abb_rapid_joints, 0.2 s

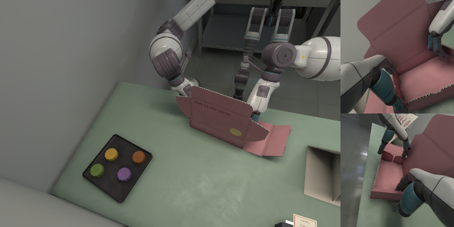R joints 81 43 -34 88 79 -89 -26, 778 -275 939, -15 -4 -99, 54 83 -11, 35, tips 22 33 153, 30 86 154, 6 91 155. L joints 101 26 -73 103 37 -84 65, 795 -50 960, 10 -1 -99, -99 11 -10, 114, tips 21 12 152, 30 -121 155, 7 -125 153. Torso joints 412. Base. Camera 1261 -119 1654, -49 -29 -82, -32 94 -14
T_ROB_R: MoveAbsJ [80.6,42.7,-33.8,88.2,79.0,-89.3,-25.6], vmax, fine, tool0;
T_ROB_R: g_MoveTo 35.3;
T_ROB_R: Set_thumb [21.8,32.7,152.8];
T_ROB_R: Set_index [29.6,85.9,154.2];
T_ROB_R: Set_middle [6.0,90.7,155.2];
T_ROB_L: MoveAbsJ [101.3,26.2,-73.2,103.1,37.3,-83.6,65.0], vmax, fine, tool0;
T_ROB_L: g_MoveTo 114.1;
T_ROB_L: Set_thumb [20.6,11.5,152.5];
T_ROB_L: Set_index [29.6,-120.6,154.7];
T_ROB_L: Set_middle [6.8,-125.3,152.9];
Set_torso [412.2];
Set_base [0.0,0.0,0.0];

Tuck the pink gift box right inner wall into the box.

T_ROB_R: MoveAbsJ [81.6,42.9,-35.0,89.5,75.9,-90.7,-17.7], vmax, fine, tool0;
T_ROB_R: g_MoveTo 38.9;
T_ROB_R: Set_thumb [21.7,28.1,153.3];
T_ROB_R: Set_index [29.4,88.4,155.0];
T_ROB_R: Set_middle [6.0,87.5,153.4];
T_ROB_L: MoveAbsJ [101.1,25.8,-73.1,101.9,38.9,-83.9,64.5], vmax, fine, tool0;
T_ROB_L: g_MoveTo 98.6;
T_ROB_L: Set_thumb [21.0,9.5,153.5];
T_ROB_L: Set_middle [6.0,-119.8,154.4];
